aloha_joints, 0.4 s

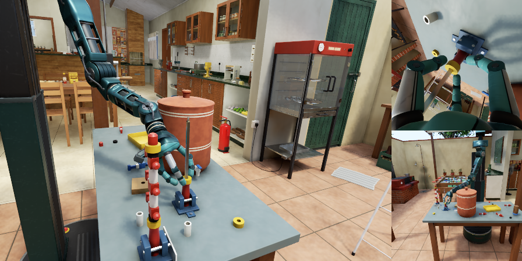R joints 56 19 53 -63 -29 -73, 361 -473 100, 38 -39 -84, 33 90 -27, 45, tips 0 -31 153, 26 15 153, -27 16 153. Torso joints 812. Base. Camera 127 -1066 456, 40 87 -30, 91 -41 4
[0.974, 0.337, 0.934, -1.093, -0.504, -1.282, 0.31, 0.000, -0.031, 0.153, 0.026, 0.015, 0.153, -0.027, 0.016, 0.153, 0.812, 0.000, 0.000, 0.000]

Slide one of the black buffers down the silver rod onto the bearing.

[0.979, 0.201, 1.215, -0.905, -0.579, -1.514, 0.28, 0.000, -0.027, 0.152, 0.024, 0.014, 0.151, -0.023, 0.013, 0.152, 0.812, 0.000, 0.000, 0.000]
